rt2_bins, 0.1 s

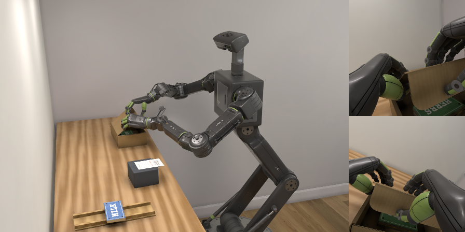R 547 -160 137, 41 26 -87, 91 -4 41, 45, tips 15 15 125, 21 75 125, 4 76 125, -12 77 122, -27 75 109. L 589 -107 113, 44 -68 -59, -80 2 -60, 4, tips 16 -40 123, 20 -57 124, 3 -60 126, -13 -60 121, -27 -56 109. Base. Camera 766 1898 840, -20 -93 -32, -98 22 -2

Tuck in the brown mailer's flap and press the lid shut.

0 128 128 127 128 128 128 176 128 128 128 128 128 128 128 128 128 128 128 128 128 128 128 128 128 127 128 127 129 255 128 128 128 128 128 128 128 128 128 127 127 128 128 128 128 128 128 128
